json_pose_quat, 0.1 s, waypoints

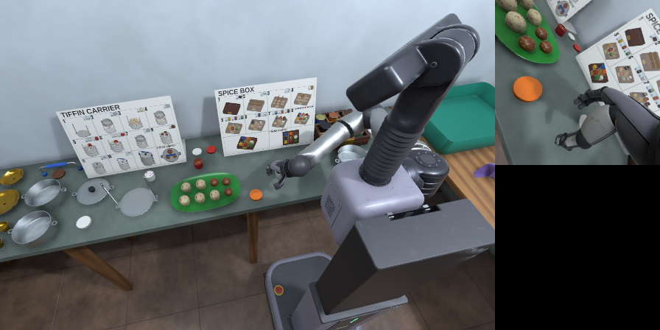R 341 126 60, 0 0 -100, 94 35 0, 58, tips 12 4 104, 19 75 105, 5 74 105, -8 34 55. Base. Camera -239 336 916, 62 -11 -78, -20 -98 -2
{"arm": {"position": [0.341, 0.126, 0.060], "rotation": [0.000, 0.570, 0.822, -0.001], "gripper": 0.058, "thumb": [0.012, 0.004, 0.104], "index": [0.019, 0.075, 0.105], "middle": [0.005, 0.074, 0.105], "ring": [-0.008, 0.034, 0.055]}, "base": [0.000, 0.000, 0.000]}

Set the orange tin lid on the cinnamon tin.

{"arm": {"position": [0.341, 0.125, 0.060], "rotation": [0.000, 0.568, 0.823, -0.001], "thumb": [0.013, 0.004, 0.104], "middle": [0.005, 0.075, 0.105], "ring": [-0.008, 0.034, 0.054]}, "base": [-0.007, 0.025, 0.000]}
